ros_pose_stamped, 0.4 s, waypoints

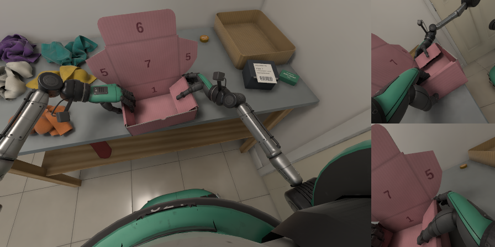R 542 -94 840, 26 86 -43, 96 -27 3, 96, tips 22 -9 123, 21 104 125, 4 106 125, -12 107 122, -28 104 102. L 483 125 816, 3 -25 -97, -11 96 -26, 13, tips 15 -36 122, 21 -64 125, 4 -65 125, -12 -69 121, -28 -65 110. Base. Camera 119 -14 1286, 49 -12 -86, -20 -98 2
right_pose: {position: {x: 0.5420, y: -0.0941, z: 0.8397}, orientation: {x: -0.671, y: -0.516, z: -0.432, w: 0.311}}
right_gripper: {position: 0.0960}
right_thumb: {thumb_x: 0.0217, thumb_y: -0.0095, thumb_z: 0.1227}
right_index: {index_x: 0.0208, index_y: 0.1043, index_z: 0.1247}
right_middle: {middle_x: 0.0040, middle_y: 0.1061, middle_z: 0.1254}
right_ring: {ring_x: -0.0121, ring_y: 0.1066, ring_z: 0.1216}
right_little: {little_x: -0.0280, little_y: 0.1042, little_z: 0.1023}
left_pose: {position: {x: 0.4829, y: 0.1253, z: 0.8155}, orientation: {x: -0.056, y: 0.990, z: -0.129, w: 0.009}}
left_gripper: {position: 0.0132}
left_thumb: {thumb_x: 0.0153, thumb_y: -0.0363, thumb_z: 0.1220}
left_index: {index_x: 0.0211, index_y: -0.0641, index_z: 0.1251}
left_middle: {middle_x: 0.0039, middle_y: -0.0649, middle_z: 0.1245}
left_ring: {ring_x: -0.0118, ring_y: -0.0695, ring_z: 0.1208}
left_little: {little_x: -0.0278, little_y: -0.0654, little_z: 0.1095}
base: {forward: 0.0000, left: 0.0000, turn_left: 0.000}

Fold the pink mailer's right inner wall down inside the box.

right_pose: {position: {x: 0.5422, y: -0.0939, z: 0.8332}, orientation: {x: -0.667, y: -0.520, z: -0.432, w: 0.313}}
right_thumb: {thumb_x: 0.0133, thumb_y: -0.0075, thumb_z: 0.1229}
right_index: {index_x: 0.0208, index_y: 0.1063, index_z: 0.1237}
right_middle: {middle_x: 0.0041, middle_y: 0.1063, middle_z: 0.1253}
right_ring: {ring_x: -0.0121, ring_y: 0.1066, ring_z: 0.1215}
right_little: {little_x: -0.0280, little_y: 0.1055, little_z: 0.1014}
left_pose: {position: {x: 0.4835, y: 0.1186, z: 0.8241}, orientation: {x: -0.056, y: 0.997, z: -0.057, w: 0.003}}
left_gripper: {position: 0.0056}
left_thumb: {thumb_x: 0.0156, thumb_y: -0.0361, thumb_z: 0.1219}
left_index: {index_x: 0.0210, index_y: -0.0652, index_z: 0.1252}
left_middle: {middle_x: 0.0040, middle_y: -0.0659, middle_z: 0.1245}
left_ring: {ring_x: -0.0119, ring_y: -0.0679, ring_z: 0.1208}
left_little: {little_x: -0.0277, little_y: -0.0661, little_z: 0.1092}
base: {forward: 0.0004, left: -0.0008, turn_left: 0.000}
